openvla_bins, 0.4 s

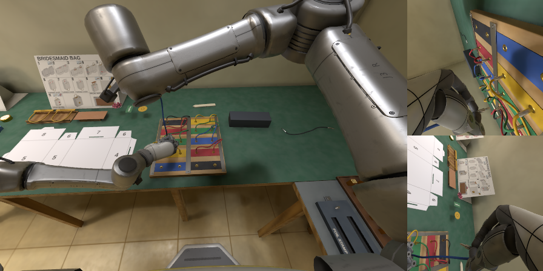R -162 -130 481, 31 31 90, -75 -49 43, 0, tips 18 43 122, 19 59 123, 7 49 68, -11 46 60. L -158 18 677, -14 -45 88, -99 11 -10, 0, tips 19 -44 122, 19 -62 124, 7 -48 70, -11 -46 62. Base. Head -2 49. Camera 629, 0 -66 -75

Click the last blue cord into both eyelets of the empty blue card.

160 156 170 156 122 101 0 128 128 128 128 128 128 128 128 128 128 128 128 128 128 128 128 128 128 0 128 128 128 128 128 128 128 128 128 128 128 128 128 128 128 128 128
